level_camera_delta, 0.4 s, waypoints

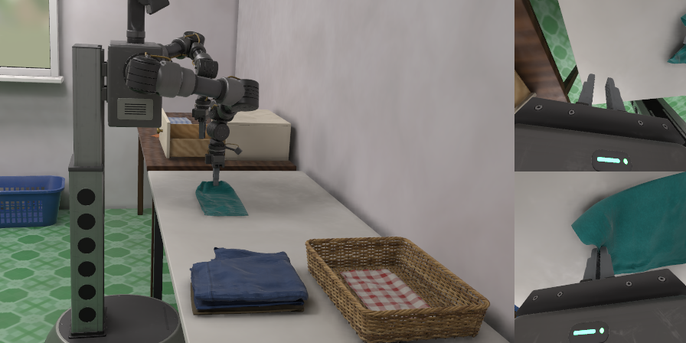R -127 624 2267, 0 100 0, 22 0 -98, 4. L -208 485 2508, 0 100 0, -12 0 -99, 21. Base. Camera 666, 1 24 97, 100 -6 0

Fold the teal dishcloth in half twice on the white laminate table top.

R504478482499500500501 L500500499 B500500500
